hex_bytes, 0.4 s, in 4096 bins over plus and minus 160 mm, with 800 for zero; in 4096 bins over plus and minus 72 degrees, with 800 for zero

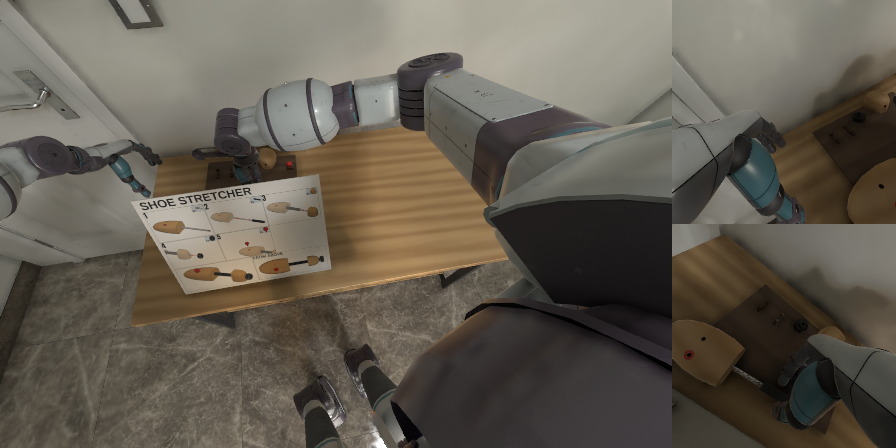R -262 699 471, 12 88 -46, -20 47 86, 29, tips 22 34 154, 29 83 155, 6 83 155. L -564 626 487, 20 98 2, 7 1 -100, 97, tips 21 1 154, 30 -116 155, 6 -117 155. Base. Camera 749, 0 89 46, 100 0 0

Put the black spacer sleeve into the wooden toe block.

7F780A884800800800DDC7FD8548028007B48008097B38098008008008008008002FB800800800800800800800800800800800800
